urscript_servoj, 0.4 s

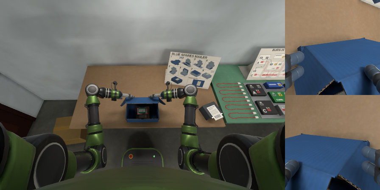R joints 9 -1 106 71 -99 78, 501 -106 1046, 31 49 -81, 25 -87 -43, 89, tips 0 -57 145, 12 49 146, -12 50 147. L joints 10 0 105 72 -100 77, 502 117 1046, 30 -50 -81, -25 -86 44, 87, tips 0 56 145, 12 -48 147, -12 -48 147. Torso joints 782. Base. Head 0 60. Camera 101 0 1770, 50 0 -87, 0 -100 0
servoj([0.1536, -0.0218, 1.8480, 1.2450, -1.7196, 1.3557]) # right
rq_move(74) # right
set_thumb([0.000, -0.057, 0.145]) # right
set_index([0.012, 0.049, 0.146]) # right
set_middle([-0.012, 0.050, 0.147]) # right
servoj([0.1832, -0.0080, 1.8317, 1.2571, -1.7535, 1.3492]) # left
rq_move(79) # left
set_thumb([0.000, 0.056, 0.145]) # left
set_index([0.012, -0.048, 0.147]) # left
set_middle([-0.012, -0.048, 0.147]) # left
set_torso([0.782])
set_base([0.000, 0.000, 0.0000])
set_head([-0.0015, 1.0488])

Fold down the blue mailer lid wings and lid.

servoj([0.0596, -0.0347, 1.8934, 1.0582, -1.5911, 1.5120]) # right
rq_move(121) # right
set_thumb([0.000, -0.048, 0.145]) # right
set_index([0.012, 0.043, 0.146]) # right
set_middle([-0.012, 0.044, 0.147]) # right
servoj([0.0927, -0.0240, 1.8809, 1.0757, -1.6292, 1.4902]) # left
rq_move(121) # left
set_thumb([0.000, 0.047, 0.146]) # left
set_index([0.012, -0.043, 0.147]) # left
set_middle([-0.012, -0.044, 0.147]) # left
set_torso([0.780])
